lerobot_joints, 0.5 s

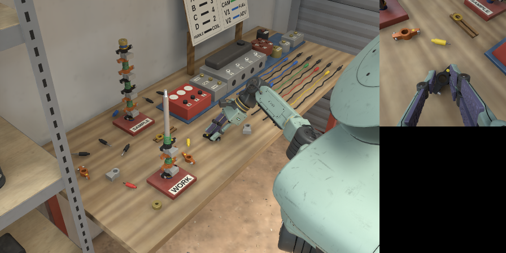R joints 59 77 -77 41 -69 82 -89, 842 -303 750, 33 55 -77, 90 -43 7, 27. Torso joints 613. Base. Camera -7 503 1674, 62 -50 -61, -63 -78 0
{"j1.pos": 59.3, "j2.pos": 77.1, "j3.pos": -76.9, "j4.pos": 40.9, "j5.pos": -68.8, "j6.pos": 82.0, "j7.pos": -88.9, "grip.pos": 23, "t1.pos": 612.8, "forward.pos": 0.0, "left.pos": 0.0, "turn_left.pos": 0.0}

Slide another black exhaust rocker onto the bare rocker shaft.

{"j1.pos": 63.1, "j2.pos": 79.2, "j3.pos": -76.6, "j4.pos": 49.6, "j5.pos": -68.9, "j6.pos": 80.8, "j7.pos": -80.2, "grip.pos": 18, "t1.pos": 612.9, "forward.pos": 0.0, "left.pos": 0.0, "turn_left.pos": 0.0}
